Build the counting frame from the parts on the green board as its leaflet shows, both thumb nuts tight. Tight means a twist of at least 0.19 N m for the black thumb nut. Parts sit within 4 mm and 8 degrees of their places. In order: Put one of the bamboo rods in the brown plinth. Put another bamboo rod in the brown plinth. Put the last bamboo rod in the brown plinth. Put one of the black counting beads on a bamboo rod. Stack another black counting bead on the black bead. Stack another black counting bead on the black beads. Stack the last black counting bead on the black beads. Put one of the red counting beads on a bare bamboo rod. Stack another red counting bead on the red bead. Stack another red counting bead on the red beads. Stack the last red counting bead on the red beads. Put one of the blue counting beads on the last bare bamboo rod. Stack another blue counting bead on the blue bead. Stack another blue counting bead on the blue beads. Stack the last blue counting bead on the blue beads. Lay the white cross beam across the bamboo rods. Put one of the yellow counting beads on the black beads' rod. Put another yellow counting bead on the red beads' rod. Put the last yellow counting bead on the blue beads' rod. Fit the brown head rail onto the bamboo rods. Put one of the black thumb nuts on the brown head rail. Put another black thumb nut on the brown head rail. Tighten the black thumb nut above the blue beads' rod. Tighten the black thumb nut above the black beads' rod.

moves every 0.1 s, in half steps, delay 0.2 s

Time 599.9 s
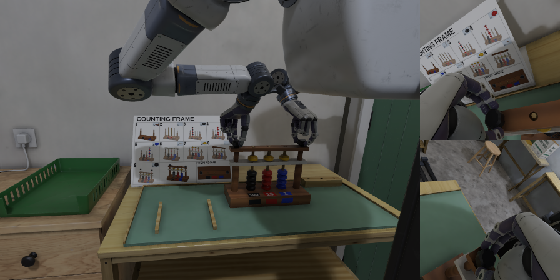C515 R580548437500600500563500422025t515525625i524565626m506566626r490540566l479539560e632475428 L524548430500600500547500411025t515475624i524435626m507435626r490460566l479461560e455499385

R498502501500588500500t502526492i498489496m500489495r500500497l501500497 L502502499498584501500t502475492i498511496m499512495r500500497l501500497e433448463
R500502500500610500500t503532488i497484494m499484493 L499500498500604500500t503468488i498515495m499516493
R500500500500616500500r500500497l501501497e579514475 L499500498499608498500m500515493r500500497l501499497
R499500498501614502500t504531488i497483494m499484493r500500497l501500497 L499500498499608498500t503468487i497516494m500516493r500500497
